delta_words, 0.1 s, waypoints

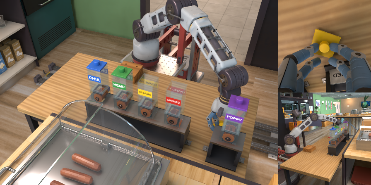R 313 838 755, 0 100 0, 79 0 -62, 19, tips 19 -18 147, 18 18 147, -18 16 146, -18 -17 146. Base. Camera 865, -1 65 76, 100 1 0

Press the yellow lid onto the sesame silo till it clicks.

R right 0 close 15t500506497i500491497m500492497r500508497 B500500500
